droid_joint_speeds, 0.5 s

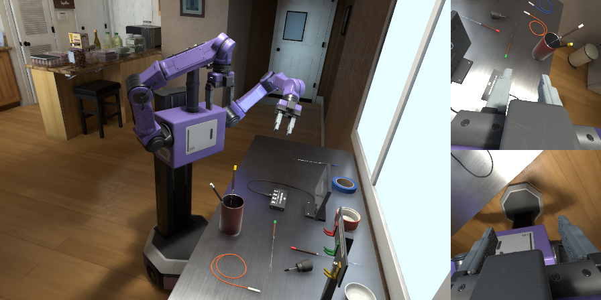R joints 162 23 68 78 35 -152 119, 343 -101 396, 0 0 -100, 0 -100 0, 94. L joints 153 39 51 93 142 59 151, 537 71 313, 36 -69 -63, -77 -60 22, 42. Torso joints 618. Base. Camera 1095 -826 735, -62 64 -46, 69 72 7

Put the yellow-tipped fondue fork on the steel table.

[0.00, 0.01, 0.00, 0.01, 0.00, 0.00, 0.00, 0.00, -1.47, 0.10, 1.16, 0.07, 0.09, -0.49, -1.16, 0.55, 0.001, 0.000, 0.000, 0.000]
